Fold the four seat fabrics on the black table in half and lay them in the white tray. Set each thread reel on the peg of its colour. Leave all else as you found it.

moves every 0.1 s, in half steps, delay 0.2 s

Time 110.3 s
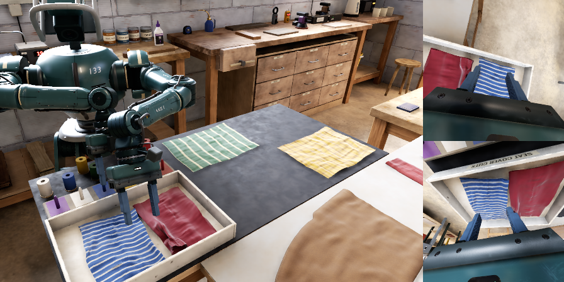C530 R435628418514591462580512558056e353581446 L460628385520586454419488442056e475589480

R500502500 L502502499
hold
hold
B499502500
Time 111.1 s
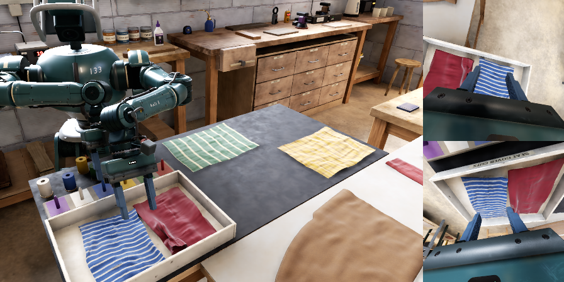C530 R435626419516592463580510559056e352580446 L460625385522586455419490442056e474588480

B489520501
B487522501
B485525501
B484528502
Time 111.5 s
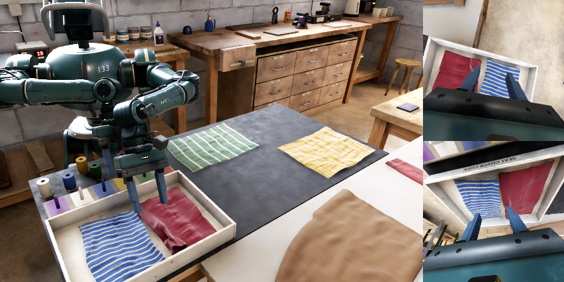C530 R441626425516592463580510559056e358580452 L466626391522586455419490442056e480588486

B483531502
B482533502
B481534502
B480536502
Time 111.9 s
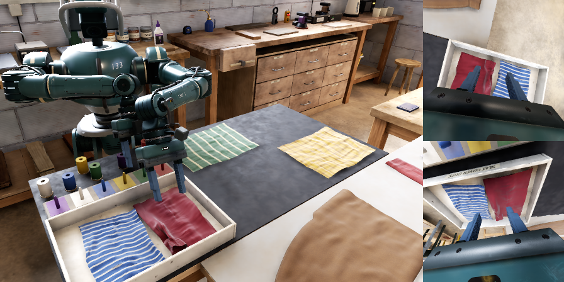C530 R452626435516592463580510559056e369580462 L477625401522586455420490441056e490588496

B479537502
B478538503
B478538503
B479538502
